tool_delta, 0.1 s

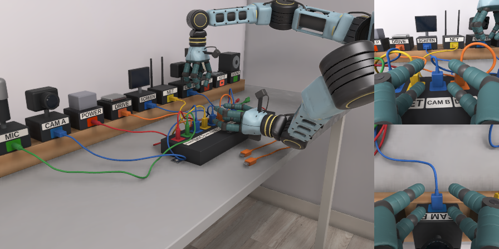R 39 266 1247, 1 100 0, -62 1 -78, 30, tips 19 -23 131, 19 23 131, -19 24 131, -19 -24 131. L 103 292 961, -78 -2 63, 63 4 78, 30, tips 19 23 131, 19 -24 131, -19 -25 131, -19 24 131. Base. Camera 369, 0 32 95, 100 0 0

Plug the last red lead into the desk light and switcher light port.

R503500463500500500499t500500500i500500500m500500500r500500500 L525499483500496493500t500500500i500500500m500501500r500501500 B500500500
